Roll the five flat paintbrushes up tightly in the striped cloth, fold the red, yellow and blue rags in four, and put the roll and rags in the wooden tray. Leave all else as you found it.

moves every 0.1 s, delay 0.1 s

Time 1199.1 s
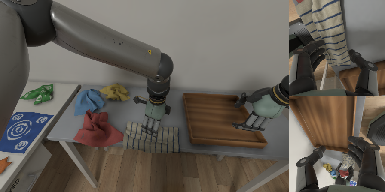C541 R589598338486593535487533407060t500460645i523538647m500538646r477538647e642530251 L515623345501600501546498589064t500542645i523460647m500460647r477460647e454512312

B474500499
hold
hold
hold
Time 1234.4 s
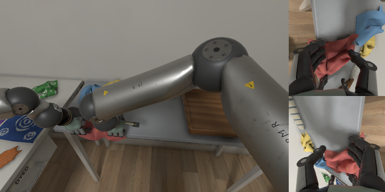C541 R473629353500581559491558419059t500461645i523538647m500538647r477538647e538533310 L434628356507581558504441581060t500540645i523462646m500462646r477462647e368548276

R500496499e501506502 L501497499
R501494498e498497499 L501494498
R501490496501500500500e497491497 L500490496501500500500
R501489492503500500500e496490496 L500489492503500500500i500501500m500501500
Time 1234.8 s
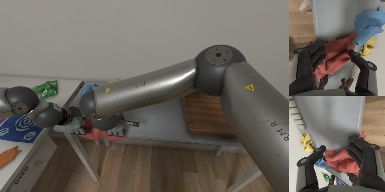C541 R473628353500581559490558419059t500461645i523538647m500538647r477538647e539536311 L434627356507581558504441581060t500540645i523461647m500461646r477462647e368547276

R501493485505500500500e491489494 L499493486505500499500
R502498480506500500500e486488492 L498497481506499497500
R503500478507501500500e485493493 L497500478506499497500
R503501479508501501500e485501495 L498502478507500497500
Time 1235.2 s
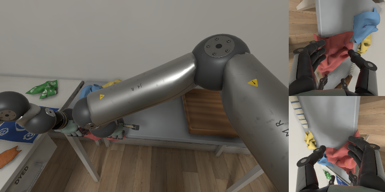C541 R473625347500577563490563423059t500461645i523538647m500538647r477538647e536530308 L433624351509577563502436577060t500540645i523462647m500462646r477462647e364550268

R503503480508501501500e487510498 L499503480507500497500
R502505482506500500500e488516500 L499504482506500497500
R501509486504500500500e490515500 L499508486504500499500
R501510492e494513501 L500509492
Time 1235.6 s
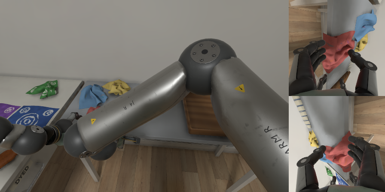C541 R475626339500570571489571430059t500461645i523538647m500538647r477538647e531533308 L432626343511570570500429571060t500540645i523462647m500462646r477462647e360557253

R502509496500500500500 L501508496
R502505499 L501504499
hold
hold
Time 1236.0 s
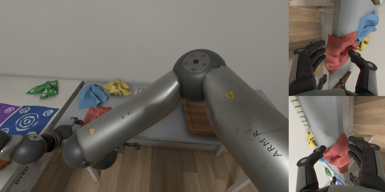C541 R475630337499569572489572431059t500461645i523538647m500538647r477538647e529537308 L432630341511569571500428570060t500540645i523462647m500462646r477462647e360559250

hold
L501499499
hold
R501500499
hold
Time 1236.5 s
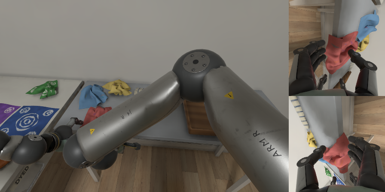C541 R475630337499569572489572431059t500461645i523538647m500538647r477538647e529537308 L432630340511569571500428570060t500540645i523462647m500462646r477462647e360559250

hold
R500501499t500499500 L500501500m500499500r500499500
R499504501t500496500i500504500m500504500r500504500 L498503502500500499500t500504500i500496500m500496500r500496500
R498509503t500492500i500508500m500508500r500507500e500515503 L497507505t500508500i500493500m500492500r500492500
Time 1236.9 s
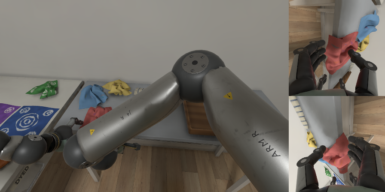C541 R474631338499569572489572431060t500461645i523538647m500538647r477538647e529537308 L431630341511569571499428570060t500540645i523462647m500462646r477462647e360559250

R498513505t500490500i500510500m500510500r500509500e502522505 L496511507t500510500i500491500m500491500r500491500
R499518506e501522504 L498514508t500507500
R501519507e500520503 L500515508
R502516511501501500500e504517503 L501513511
